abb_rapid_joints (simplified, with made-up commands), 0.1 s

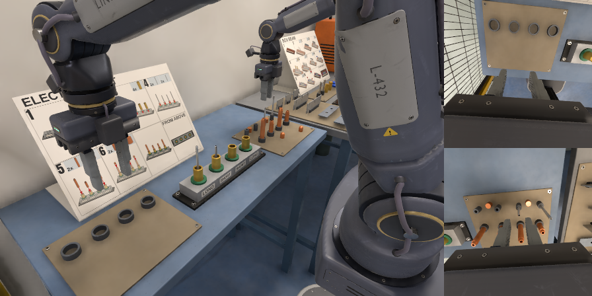R joints -3 38 -8 78 -16 65 3, 549 -264 121, -1 0 -100, 0 -100 0, 26. L joints 19 18 0 86 -20 71 -13, 449 410 184, 0 0 -100, 0 -100 0, 42. Torso joints 529. Base. Camera 73 574 448, 55 -67 -50, -77 -64 0
T_ROB_R: MoveAbsJ [-3.2,37.7,-8.4,77.6,-16.4,64.9,3.5], v10, fine, tool0;
T_ROB_R: g_MoveTo 26.4;
T_ROB_L: MoveAbsJ [18.8,18.4,-0.2,85.6,-20.1,70.5,-13.0], v10, fine, tool0;
T_ROB_L: g_MoveTo 41.6;
Set_torso [528.6];
Set_base [0.0,0.0,0.0];

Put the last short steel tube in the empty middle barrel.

T_ROB_R: MoveAbsJ [-2.5,38.4,-8.6,78.3,-16.5,63.2,3.2], v100, fine, tool0;
Set_base [0.0,0.1,0.0];
